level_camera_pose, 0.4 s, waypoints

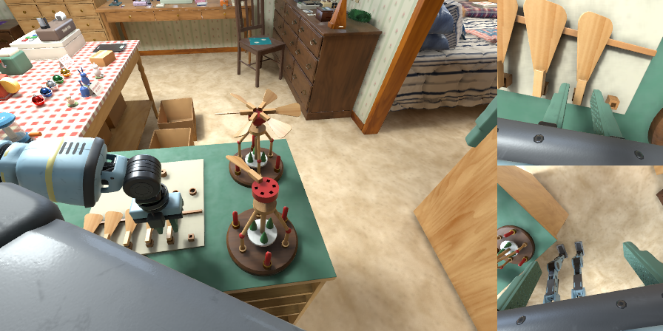R 384 208 240, 0 100 0, 93 0 -38, 110. L -218 563 315, -1 100 0, 99 1 14, 30. Base. Camera 616, 0 71 70, 100 0 0
R596552310500600500593500462110 L445641329499600500599501514030 B500500500

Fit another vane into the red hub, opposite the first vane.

L446644329499600500599501514030
